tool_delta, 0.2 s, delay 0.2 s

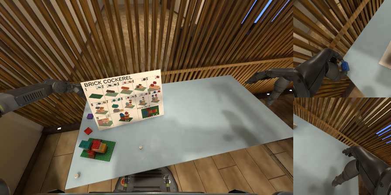R 468 304 277, 0 100 0, 0 0 100, 96, tips 15 -12 123, 21 106 124, 4 106 125, -13 107 122, -28 104 102. L -433 546 458, -1 100 1, -23 1 -97, 13, tips 15 -28 124, 20 -68 125, 7 -43 68, -10 -40 60, -21 -40 54. Base. Head 0 46. Camera 596, 0 78 62, 100 0 0

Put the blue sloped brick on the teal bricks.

R500499499500500500500 L494574479505499561487t504477492i499523492m500499496r500499497l500499497 B500500500 E500500
